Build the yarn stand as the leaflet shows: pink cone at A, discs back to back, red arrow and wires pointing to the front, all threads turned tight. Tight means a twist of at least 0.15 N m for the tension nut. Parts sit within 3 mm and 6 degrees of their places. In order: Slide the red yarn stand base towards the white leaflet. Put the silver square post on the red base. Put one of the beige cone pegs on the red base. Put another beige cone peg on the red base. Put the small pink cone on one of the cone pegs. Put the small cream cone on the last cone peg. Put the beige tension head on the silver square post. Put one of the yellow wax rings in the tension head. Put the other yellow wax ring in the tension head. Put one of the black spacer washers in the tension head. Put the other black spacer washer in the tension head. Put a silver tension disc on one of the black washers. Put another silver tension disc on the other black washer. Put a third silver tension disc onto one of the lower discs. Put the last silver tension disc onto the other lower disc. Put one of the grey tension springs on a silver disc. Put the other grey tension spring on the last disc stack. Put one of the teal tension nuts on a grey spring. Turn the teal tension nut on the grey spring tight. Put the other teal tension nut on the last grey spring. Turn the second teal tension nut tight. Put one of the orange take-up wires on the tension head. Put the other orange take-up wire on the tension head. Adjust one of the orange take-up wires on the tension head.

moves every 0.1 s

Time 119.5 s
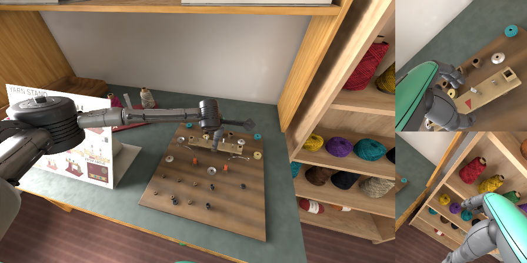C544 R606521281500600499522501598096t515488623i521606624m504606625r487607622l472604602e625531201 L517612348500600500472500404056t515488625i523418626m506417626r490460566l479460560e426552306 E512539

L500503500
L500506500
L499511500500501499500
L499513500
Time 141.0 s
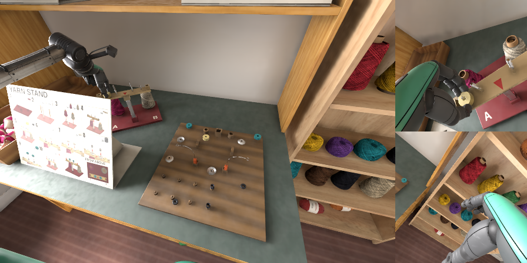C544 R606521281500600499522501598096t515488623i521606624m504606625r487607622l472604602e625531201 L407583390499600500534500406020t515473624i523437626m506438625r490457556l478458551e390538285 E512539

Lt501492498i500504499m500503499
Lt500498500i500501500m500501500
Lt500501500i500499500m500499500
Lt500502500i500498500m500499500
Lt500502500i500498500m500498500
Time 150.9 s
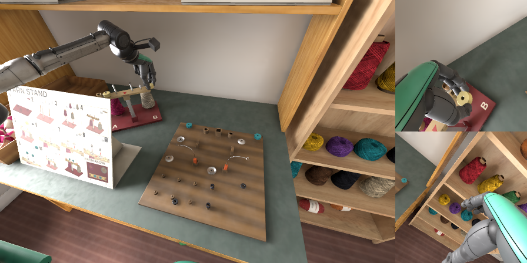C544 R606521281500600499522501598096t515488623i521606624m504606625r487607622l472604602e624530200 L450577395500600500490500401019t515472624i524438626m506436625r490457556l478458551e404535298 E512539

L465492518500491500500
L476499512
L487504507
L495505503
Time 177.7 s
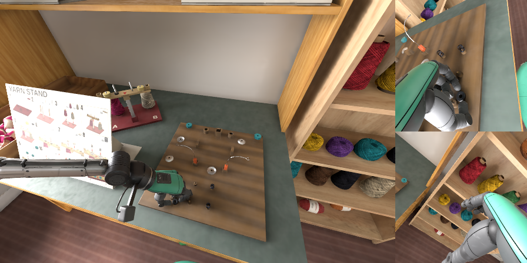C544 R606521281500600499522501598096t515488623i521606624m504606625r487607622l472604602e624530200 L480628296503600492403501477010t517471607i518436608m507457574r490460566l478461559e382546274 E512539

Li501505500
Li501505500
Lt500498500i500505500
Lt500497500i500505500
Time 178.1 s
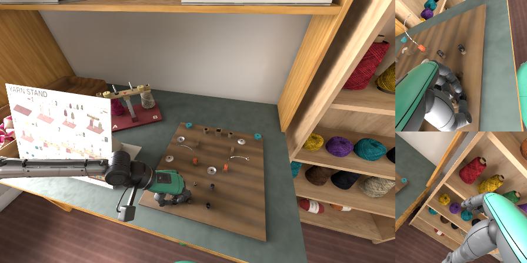C544 R606521281500600499522501598096t515488623i521606624m504606625r487607622l472604602e624530200 L480628297503600492403501477006t517470607i518441608m507457574r490460566l478461559e382546274 E512539

Lt500496500i500505500
Lt500499499i500501499l501500500
Lt501497498i501503498m500500498r500500497l501500498
Lm500500497
Lt501496498i501505498m500500497r500500497l501500497
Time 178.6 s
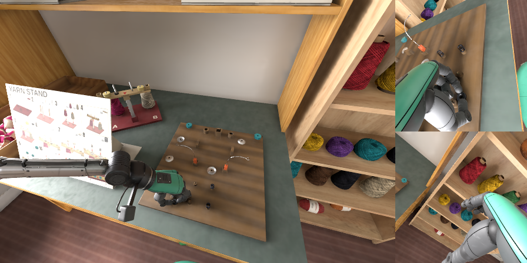C544 R606521281500600499522501598096t515488623i521606624m504606625r487607622l472604602e624530200 L480628297503600492403501477004t518468606i519441608m507457572r490460564l479461558e382546274 E512539

Lm500500497r500500497l501500497
Lm500500497r500500497
Lm500500497r500500497l500500498
L500499500
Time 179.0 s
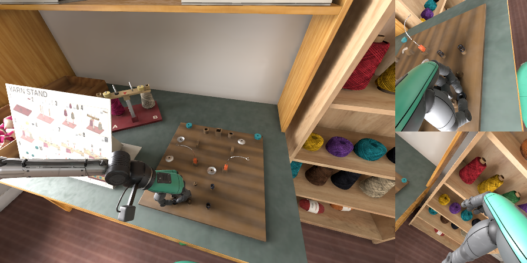C544 R606521281500600499522501598096t515488623i521606624m504606625r487607622l472604602e624530200 L480628297503600492403501477004t518468606i518441608m507456568r490460561l479461555e382546274 E512539

L500495500m500500497r500499498l500499498
L500489500
L499479500
L499468502t499498498m500499498r500499498l500499499
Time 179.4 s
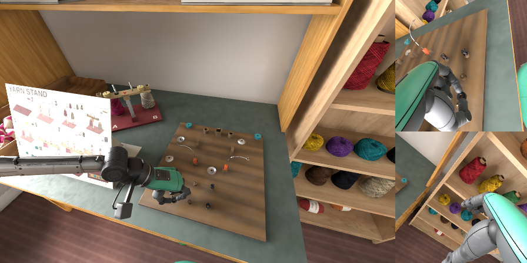C544 R606521281500600499522501598096t515488623i521606624m504606625r487607622l472604602e624530200 L480622297503600492403501477004t518468606i518441608m507456566r490459559l479460553e381544272 E512539

L497456507499498500500
L494448513499496500500
L490446519500493500500
L488447524500490500500
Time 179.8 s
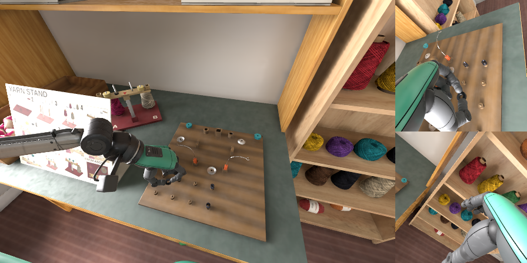C544 R606521281500600499522501598096t515488623i521606624m504606625r487607622l472604602e624530200 L477602302503600492405501470005t518468606i518440608m507455564r490459558l479459552e377540266 E512539

L484451530500487500500
L482454536499485500500
L480459540499483500500
L478462543500482500500
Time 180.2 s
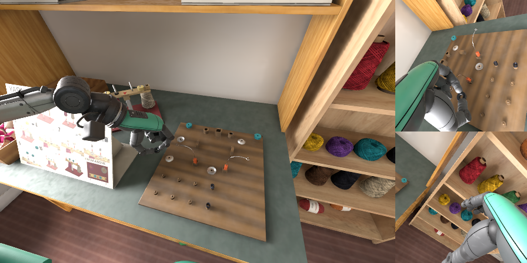C544 R606521281500600499522501598096t515488623i521606624m504606625r487607622l472604602e624530200 L470585317505600492413500451005t518468606i518440609m507455564r490459558l478459552e376537263 E512539

L477467545500482501500
L476470547500481501500
L475473549500480500500
L474476550501480500500
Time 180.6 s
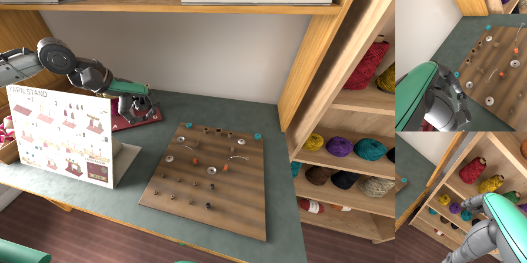C544 R606521281500600499522501598096t515488623i521606624m504606625r487607622l472604602e624530200 L461573336506600494429500429005t518468606i518440609m507455564r490459558l479459552e377536266 E512539

L474479550501480501500
L474482551500480501500e508492519
Re500500500 L474485552500480500500
L473486553501481500500
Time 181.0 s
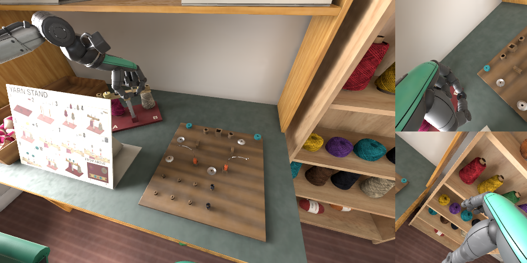C544 R606521281500600500522500598096t515488623i521606624m504606625r487607622l472604602e625531201 L451566357508600495451500413005t518468606i518440609m507455564r490459558l478459552e381533273 E512539

L473490553501482501500
L472492554501483501500
L473497554501485501500e518493525
L473501554501487501500
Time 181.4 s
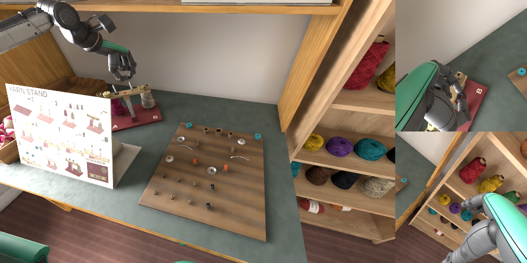C544 R606521281500600499522501598096t515488623i521606624m504606625r487607622l472604602e624530200 L440563378509600497471499404005t518468606i518440609m507455564r490459558l479459552e387531282 E512539

L474507552501489501500
L476515547501491501500
L481523537
L486527527
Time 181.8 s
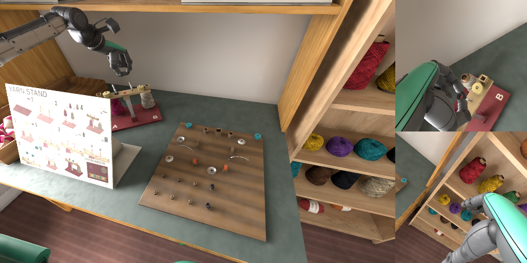C544 R606521281500600499522501598096t515488623i521606624m504606625r487607622l472604602e624530200 L431569395509600497481499402005t518468606i518440609m507455564r490459558l479459552e396531292 E512539

L492526515
L496521507
L499512502
Lt499498499i501506496r499499500
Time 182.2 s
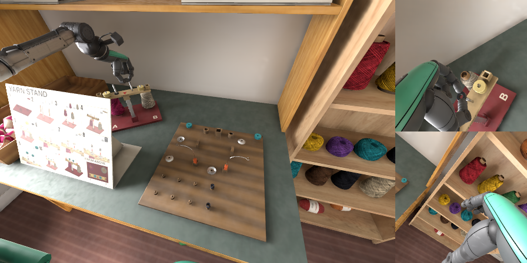C544 R606521281500600499522501598096t515488623i521606624m504606625r487607622l472604602e624530200 L430576398508600498481500402005t518468606i518440609m507455564r490459557l479459552e399534294 E512539

hold
hold
hold
hold
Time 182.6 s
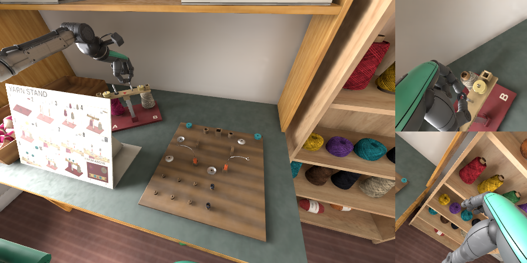C544 R606521281500600499522501598096t515488623i521606624m504606625r487607622l472604602e624530200 L430576398508600498481500402005t518468607i518441607m507455564r490458558l478459552e399534294 E512539

L501500500
L501501500
L501502500
L500503500
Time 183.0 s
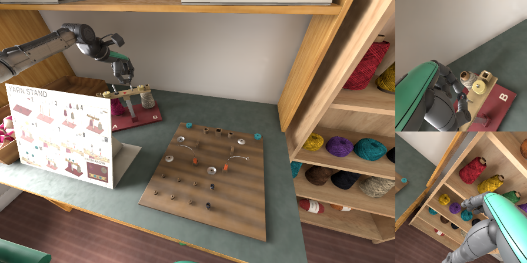C544 R606521281500600499522501598096t515488623i521606624m504606625r487607622l472604602e624530200 L430577399508600498481500402005t518468607i518441607m507455564r490458558l478459552e399534294 E512539

L500503500
L499503500
L499504500
L500505500
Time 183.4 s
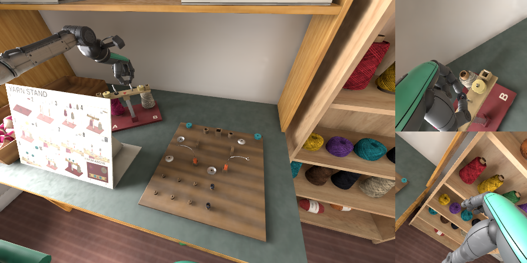C544 R606521281500600499522501598096t515488623i521606624m504606625r487607622l472604602e624530200 L430578399508600498481500402005t518468607i518441607m507455564r490458558l478459552e399535294 E512539

L500506500
L500506500
L500506500500500499500
L500505499
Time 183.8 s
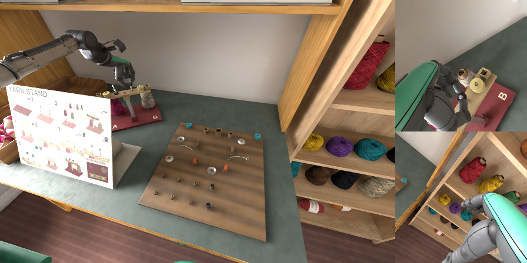C544 R606521281500600499522501598096t515488623i521606624m504606625r487607622l472604602e624530200 L430581399509600498481500402005t518468607i518441607m507455564r490458558l478459552e399536294 E512539

L500505499
L500506500500500499500
L500506500
L500506500500500499500
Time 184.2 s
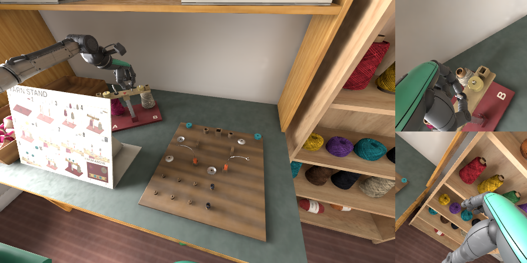C544 R606521281500600499522501598096t515488623i521606624m504606625r487607622l472604602e624530200 L430583399510600498481500402005t517468607i518441607m507455564r490458558l478459552e399537294 E512539

L500505500500500499500
L499506500
L499507500499500499500t499497497i501505498
L500507500499500498500e501499501
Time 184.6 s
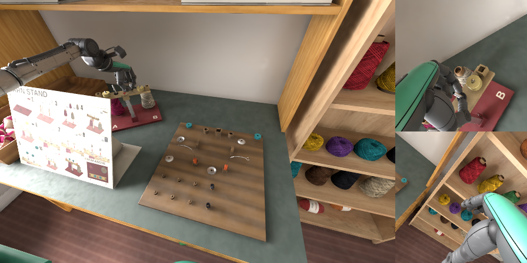C544 R606521281500600499522501598096t515488623i521606624m504606625r487607622l472604602e624530200 L430586399511599497481500402005t517468607i518441607m507455564r490458558l478459552e399538294 E512539

L500506500
L500505500
L499504499
hold
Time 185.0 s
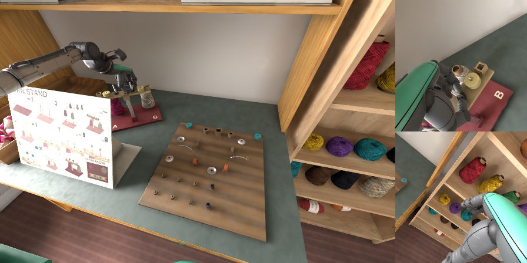C544 R606521281500600499522501598096t515488623i521606624m504606625r487607622l472604602e624530200 L430588398512599497481500402005t517468607i518441608m507455564r490458558l478459552e399538294 E512539

L499501500500500499500
hold
hold
hold
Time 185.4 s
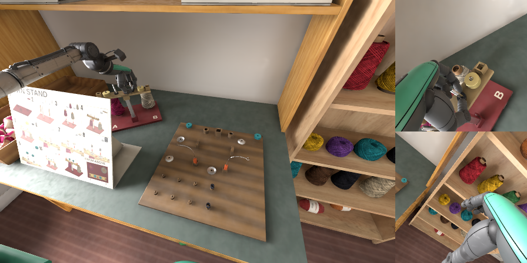C544 R606521281500600499522501598096t515488623i521606624m504606625r487607622l472604602e624530200 L430588399513599497481500402005t517468607i518440608m507455564r490458558l478459552e399538294 E512539

Lt500498498i501505498
Lt500499499i500502499
Lt500501500i500499500
hold
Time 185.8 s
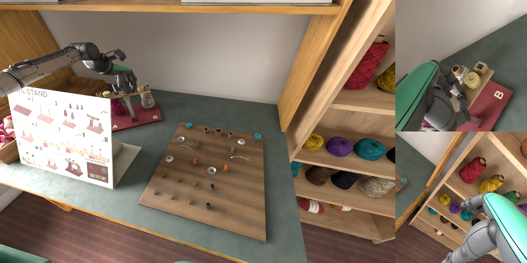C544 R606521281500600499522501598096t515488623i521606624m504606625r487607622l472604602e624530200 L430588399513599497481500402005t517468606i518440608m507455564r490458558l478459552e399538294 E512539

Lt500502500i500498500
Lt500503501i500497500
Lt500505500i500496500
Lt500505500i499493500m500501504r500502503l500502502
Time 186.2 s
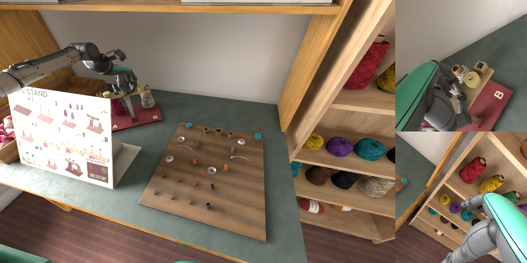C544 R606521281500600499522501598096t515488623i521606624m504606625r487607622l472604602e624530200 L430588399513599497481500402010t517471607i518437608m507455564r490458558l478459552e399538294 E512539

Lm500500506r501503504l501503503
Lm500500506r500501506l500501505
Lm500500506
L501494500t499506500i499495499r500499503l500500503
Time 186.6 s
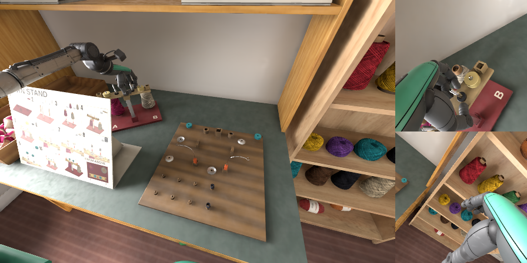C544 R606521281500600499522501598096t515488623i521606624m504606625r487607622l472604602e624530200 L430588399513599497481500402016t517475607i517431608m507456571r490460563l478461557e399538294 E512539

L501487500i499494499r500500502l501500502
L502474498m500500501r500500502
L503463495l500500501
L507459488500502501500r500500501l500500501
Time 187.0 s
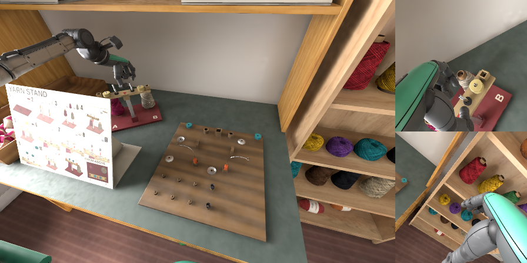C544 R606521281500600499522501598096t515488623i521606624m504606625r487607622l472604602e624530200 L431577397513599497481500402024t516480607i516426607m507456574r490460566l479461559e398535294 E512539

L513463482500504501500
L518472474500505500500
L524482466500507500500
L528495459500509501500
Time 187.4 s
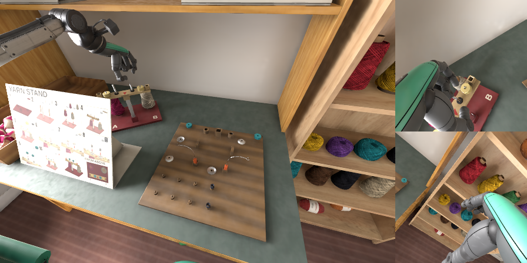C544 R606521281500600499522501598096t515488623i521606624m504606625r487607622l472604602e624530200 L439567386512599497473501404024t516480606i516426607m507456574r490460566l478461560e393533289 E512539

L532506454500511501500e481500479
L533516453500513500500
L533523453500514500500
L531529455499514501500
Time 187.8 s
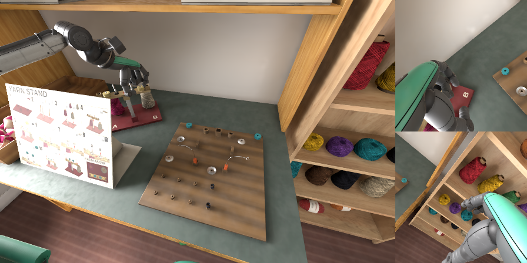C544 R606521281500600499522501598096t515488623i521606624m504606625r487607622l472604602e624529200 L451573368510599497457501410024t516480606i516426607m507456574r490460566l478461560e386534281 E512539

L530533457499515501500
L529537459500515501500
L527541461500514500500
L525544464500513500500
